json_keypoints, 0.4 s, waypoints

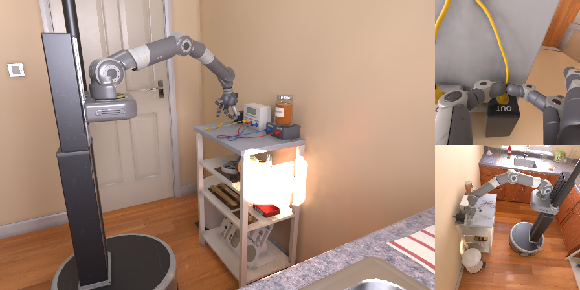R 770 355 894, 19 18 -97, -26 96 12, 0, tips 0 -15 159, 30 106 171, 0 8 159, -30 106 171. Base. Camera 68 -1358 1292, 32 90 -30, 94 -34 -1
{"arm": {"points": [747.2, 333.6, 1010.1, 773.0, 345.2, 893.1, 767.9, 364.4, 895.5], "thumb": [0.0, -14.5, 158.9], "index": [30.3, 105.7, 171.1], "middle": [0.0, 8.4, 158.9], "ring": [-30.3, 105.8, 171.1]}, "base": [0.0, 0.0, 0.000]}

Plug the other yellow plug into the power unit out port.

{"arm": {"points": [746.5, 333.7, 1011.1, 774.6, 338.6, 893.3, 765.8, 371.2, 897.5], "thumb": [0.0, -19.7, 157.4], "index": [30.3, 124.1, 157.8], "middle": [0.0, 17.7, 160.1], "ring": [-30.3, 124.2, 156.8]}, "base": [0.2, 0.0, 0.000]}
